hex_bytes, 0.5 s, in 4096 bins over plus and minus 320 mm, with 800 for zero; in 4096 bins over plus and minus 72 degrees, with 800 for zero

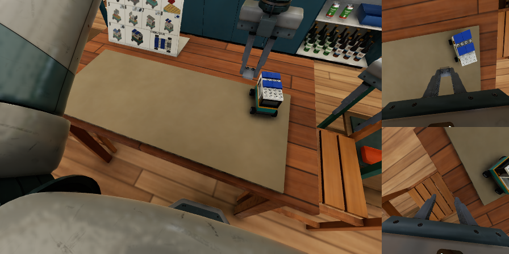R 477 401 292, 0 100 0, -49 0 87, 60. L 178 322 415, -1 100 -1, 93 1 -38, 30. Base. Camera 515, 0 84 55, 100 0 0

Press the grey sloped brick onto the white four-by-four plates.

80080080080080080087F8119C48F9806801715FFF800800800
